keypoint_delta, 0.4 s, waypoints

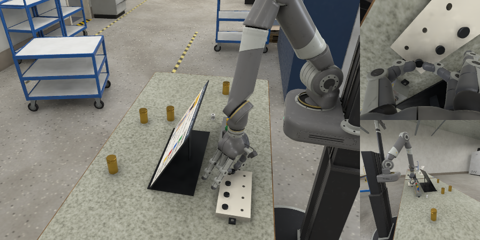R 187 814 914, 0 100 0, -84 0 -54, 14, tips 0 -22 158, 30 111 168, 0 16 160, -30 109 169. Base. Camera 854, -1 54 84, 100 2 0

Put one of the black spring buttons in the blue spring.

R505504499488500493512500508t500502498i500497502m500495498r500502499 B501500500
